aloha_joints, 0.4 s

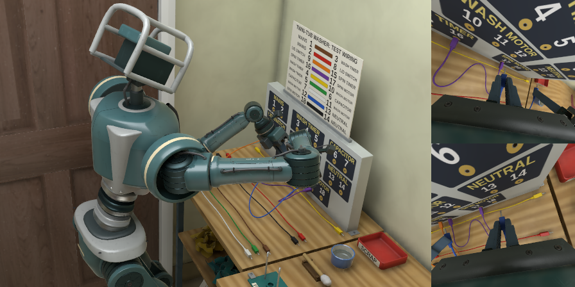R joints 101 38 -112 96 -104 57 -103, 572 -157 144, 43 9 -90, -17 -97 -17, 11. L joints 38 -11 -15 89 14 -90 32, 586 -5 154, 49 -41 -76, 0 -88 48, 11. Torso joints 394. Base. Camera -505 -1315 1149, 45 74 -49, 87 -49 5
[0.660, -0.194, -0.270, 1.560, 0.246, -1.575, 0.560, 0.10, 1.760, 0.655, -1.951, 1.675, -1.815, 0.995, -1.801, 0.10, 0.394, 0.000, 0.000, 0.000]

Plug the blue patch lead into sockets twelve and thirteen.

[0.728, -0.213, -0.262, 1.352, 0.322, -1.442, 0.452, 0.00, 1.718, 0.603, -1.928, 1.521, -1.744, 0.956, -1.979, 0.00, 0.394, 0.000, 0.000, 0.000]
